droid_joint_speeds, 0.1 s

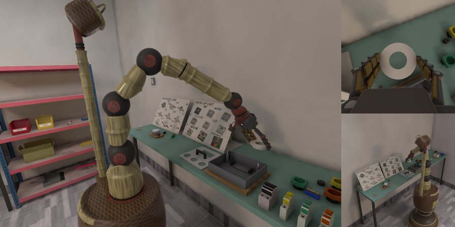R joints 29 2 31 90 3 23 -9, 634 -330 115, 49 -25 -83, -40 -92 5, 95. Torso joints 44. Base. Camera -177 -697 484, 57 79 -23, 80 -60 -7

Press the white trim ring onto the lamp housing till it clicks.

[-0.27, -0.33, -0.01, 0.28, -0.06, 0.11, -0.02, 0.41, 0.000, 0.000, 0.000, 0.00]
